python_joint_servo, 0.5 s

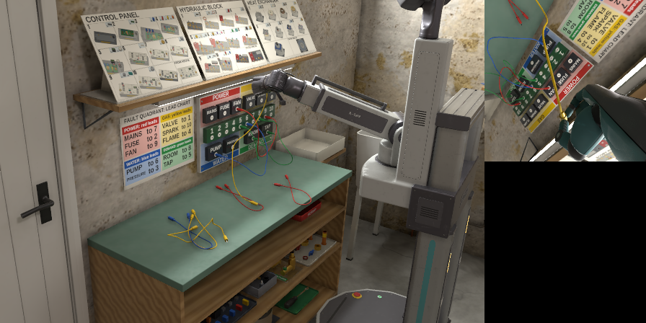R joints -30 110 40 -66 -80 -36, 608 78 487, 20 -97 -14, 91 24 -33, 0, tips 18 36 104, 19 57 104, 7 33 71, -8 29 65, -17 30 57. Torso joints 688. Base. Camera -459 2017 1027, 48 -79 -37, -85 -53 2
arm.servo_j([-0.521, 1.923, 0.040, -1.150, -1.395, -0.635])
arm.gripper.move(0.000)
arm.move_thumb(0.018, 0.036, 0.104)
arm.move_index(0.019, 0.057, 0.104)
arm.move_middle(0.007, 0.033, 0.071)
arm.move_ring(-0.008, 0.029, 0.065)
arm.move_little(-0.017, 0.030, 0.057)
torso.move(0.688)
base.move(0.000, 0.000, 0.000)

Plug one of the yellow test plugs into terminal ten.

arm.servo_j([-0.194, 1.923, 0.013, -0.594, -1.183, -0.927])
arm.move_thumb(0.018, 0.044, 0.099)
arm.move_index(0.021, 0.049, 0.099)
arm.move_middle(0.007, 0.033, 0.070)
arm.move_ring(-0.008, 0.029, 0.063)
arm.move_little(-0.017, 0.031, 0.058)
